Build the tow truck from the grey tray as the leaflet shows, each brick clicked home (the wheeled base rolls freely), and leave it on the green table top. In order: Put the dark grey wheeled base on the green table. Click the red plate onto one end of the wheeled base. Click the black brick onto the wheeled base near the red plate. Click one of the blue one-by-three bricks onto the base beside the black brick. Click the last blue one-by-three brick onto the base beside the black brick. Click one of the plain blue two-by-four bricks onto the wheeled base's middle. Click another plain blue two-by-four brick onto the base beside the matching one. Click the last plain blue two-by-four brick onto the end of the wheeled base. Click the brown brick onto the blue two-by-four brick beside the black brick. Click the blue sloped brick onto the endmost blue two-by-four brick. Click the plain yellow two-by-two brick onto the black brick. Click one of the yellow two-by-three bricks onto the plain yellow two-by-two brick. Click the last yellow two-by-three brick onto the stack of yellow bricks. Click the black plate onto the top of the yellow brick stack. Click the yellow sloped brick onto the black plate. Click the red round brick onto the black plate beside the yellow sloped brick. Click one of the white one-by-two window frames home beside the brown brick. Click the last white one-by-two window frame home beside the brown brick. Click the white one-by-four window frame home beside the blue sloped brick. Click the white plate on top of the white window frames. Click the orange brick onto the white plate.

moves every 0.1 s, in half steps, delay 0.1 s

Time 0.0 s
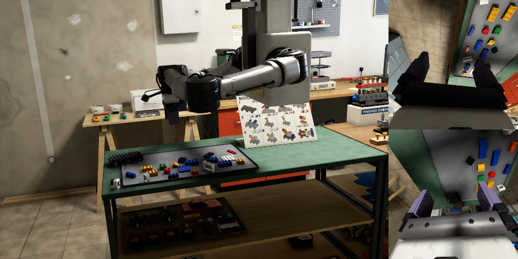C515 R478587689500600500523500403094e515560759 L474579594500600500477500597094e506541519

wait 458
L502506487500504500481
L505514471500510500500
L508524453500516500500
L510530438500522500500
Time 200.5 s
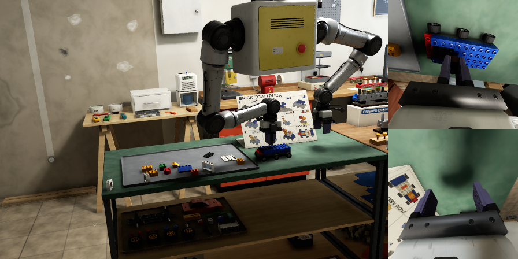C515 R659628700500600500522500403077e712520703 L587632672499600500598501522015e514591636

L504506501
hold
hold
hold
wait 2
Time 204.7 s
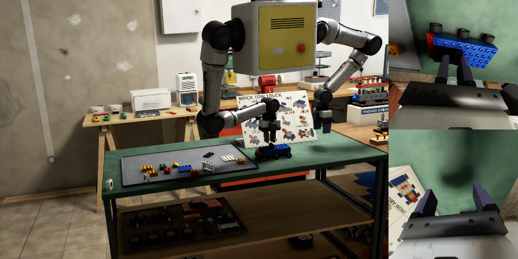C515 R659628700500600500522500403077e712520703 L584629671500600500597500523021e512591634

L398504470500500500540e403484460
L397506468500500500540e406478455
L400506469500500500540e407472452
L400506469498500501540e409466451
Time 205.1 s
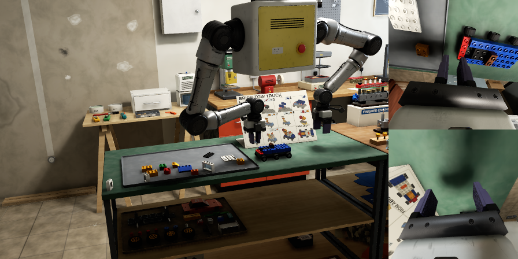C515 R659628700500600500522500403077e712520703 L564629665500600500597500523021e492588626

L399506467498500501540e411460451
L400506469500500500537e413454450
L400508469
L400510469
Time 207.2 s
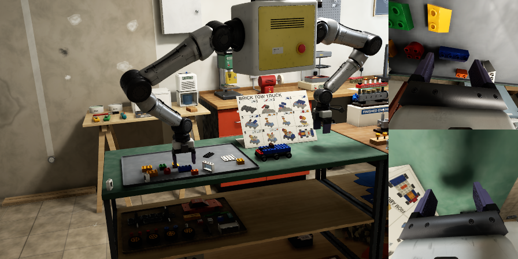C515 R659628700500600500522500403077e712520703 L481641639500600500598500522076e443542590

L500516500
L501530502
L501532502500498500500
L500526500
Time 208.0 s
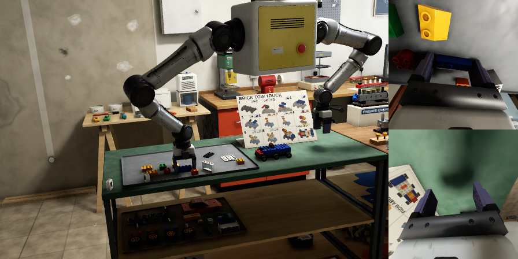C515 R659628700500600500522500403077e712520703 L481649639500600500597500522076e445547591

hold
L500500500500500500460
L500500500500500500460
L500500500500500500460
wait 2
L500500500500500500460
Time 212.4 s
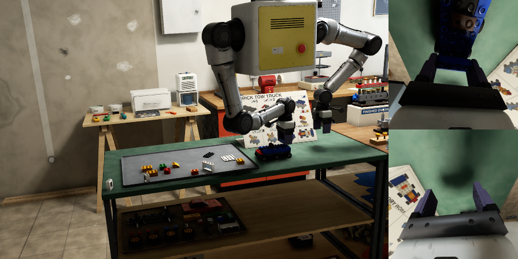C515 R659629700500600500522500403077e712520703 L606634677499600499478500597063e543591625

hold
hold
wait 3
L497506499
L497510499502498499500
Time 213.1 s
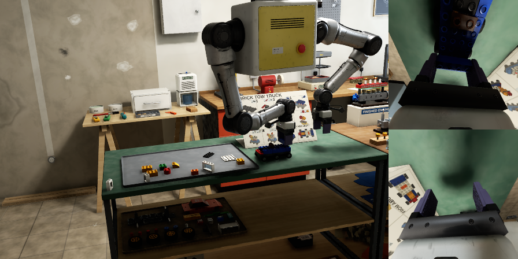C515 R659628700500600500522500403077e712520703 L606634677500600499478500598063e542591625

L497510499
L500508500
L500506500
L500506500
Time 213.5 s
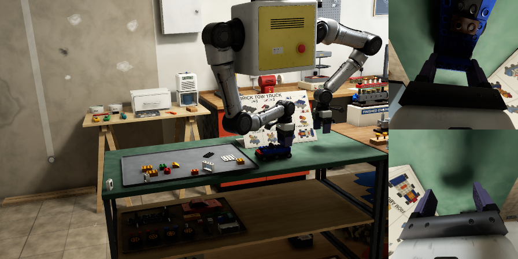C515 R659629700500600500522500403077e712520703 L605636676500600500477500597063e542592625

L497508499
L497514497498500501500
L494520496
L492526494497500503500
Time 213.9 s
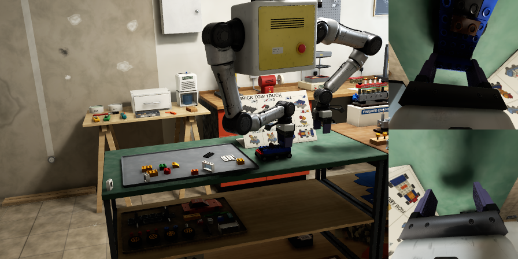C515 R659628700500600500522500403077e712520703 L605637676501600501477500597063e542592624

L489530493
L491528492499500503500
hold
hold
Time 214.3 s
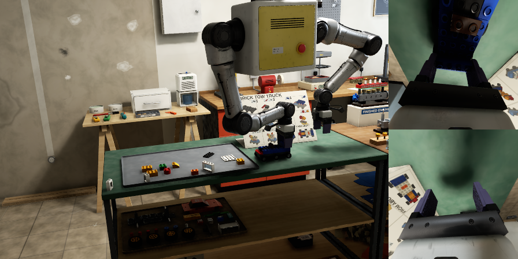C515 R659628700500600500522500403077e712520703 L605638676500600500477500597063e542592624

L494520496
L497512497498500501500
L499506498
L502502499500500500500
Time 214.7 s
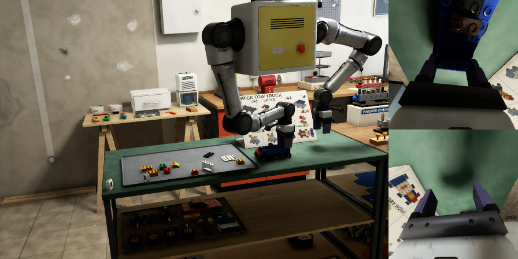C515 R659629700500600500522500403077e712520703 L605638676500600500477500597063e542592624

L502500499
hold
L500500500
hold
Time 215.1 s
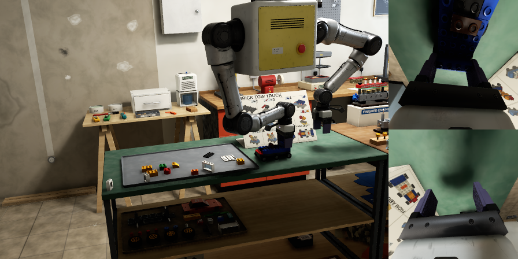C515 R659628700500600500522500403077e712520703 L605638676500600500477500597063e542592624

hold
L500500500500500500510
L500500500500500500505
hold
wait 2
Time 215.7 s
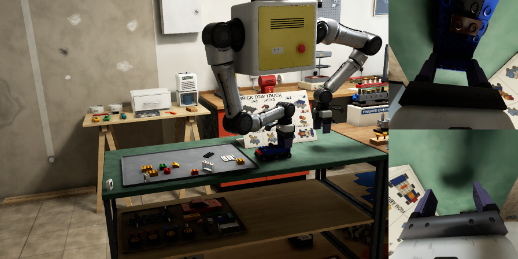C515 R659628700500600500522500403077e712520703 L605638676500600500477500597068e542592624

hold
L500498500
L500486500e496500506
L500472500
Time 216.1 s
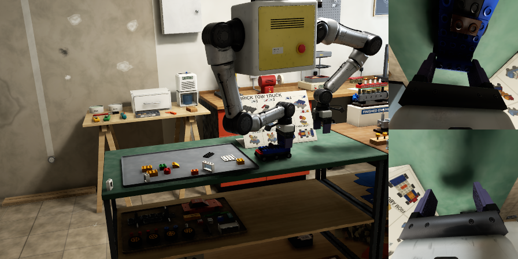C515 R659628700500600500522500403077e712520703 L605638676500600500477500597068e542592624

L488458495
L471452488
L442470477500502500500
L416492468e424512466
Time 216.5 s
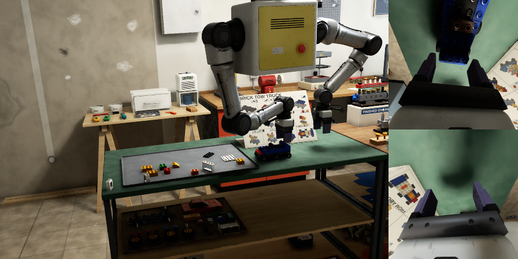C515 R659628700500600500522500403077e712520703 L603629675500600500477500597068e540592623

L402504462498504501500e410510462
L402508462498504501475e411506457
L406516463e413500452
L408522462500502500500e413494452
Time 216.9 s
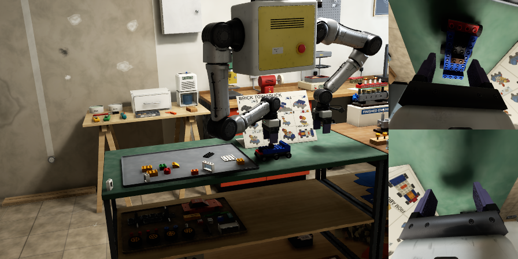C515 R659629700500600500522500403077e712520703 L584629668500600500480500598068e523594615

L407526465e413488452
L407528465501504502500e414482454
L409528464e416476455
L413528465500502500500e421472456
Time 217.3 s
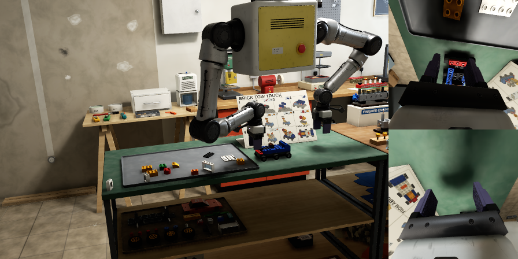C515 R659628700500600500522500403077e712520703 L564634660500600500481500598048e504592605

L426526471
L443524478500502500500
L467518488
L484514495
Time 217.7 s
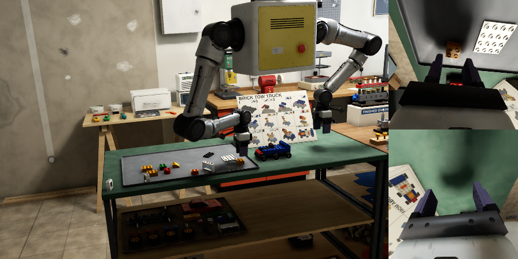C515 R658629700500600500522500403077e712520703 L548639654500600500483500599043e490586596

L496510499
L500504500
L500500500
hold
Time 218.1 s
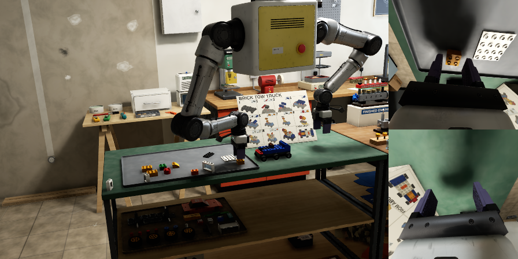C515 R659628700500600500522500403077e712520703 L546641653500600500483500599043e489586595

hold
hold
L500514500
L500528500500498500500
L500528500
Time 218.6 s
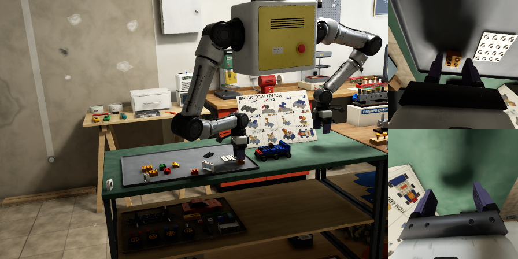C515 R659628700500600500522500403077e712520703 L546643653500600500483500599043e489586595

L500520500
L498516501
L500514500
L500508500
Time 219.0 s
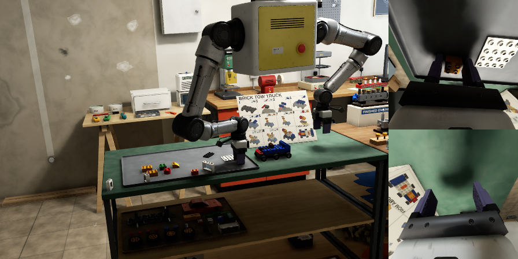C515 R659628700500600500522500403077e712520703 L546648653500600500482500598043e490586595

hold
hold
L500500500500500500460
L500500500500500500460e496500508
L500500500500500500460
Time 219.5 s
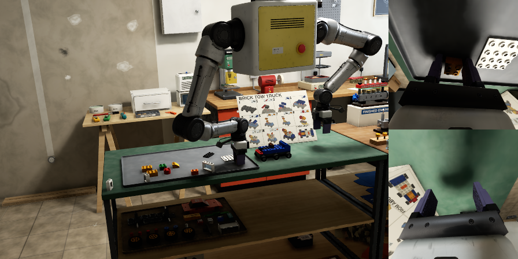C515 R659629700500600500522500403077e712520703 L546648653500600500482500598043e490586595

hold
hold
L500500500500500500466
hold
